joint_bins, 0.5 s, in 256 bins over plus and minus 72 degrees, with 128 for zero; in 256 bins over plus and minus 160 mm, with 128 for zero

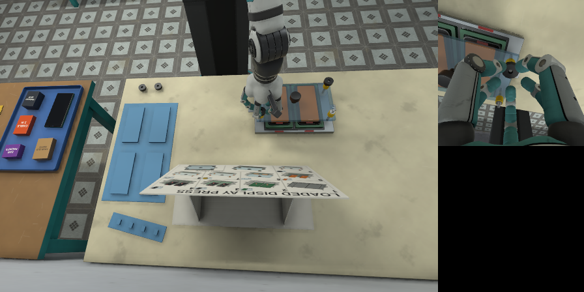R joints -20 36 110 1 34 148, 528 169 105, 0 1 -100, -63 -78 0, 34, tips 0 -25 146, 23 -8 145, 14 20 145, -15 20 146, -24 -8 146. Torso joints 780. Base. Camera 930 110 739, -39 -10 -92, -3 99 -10

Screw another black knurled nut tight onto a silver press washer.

128 128 128 128 128 32 72 128 127 128 129 128 128 129 129 128 128 129 128 127 128 128 128 128 128 128
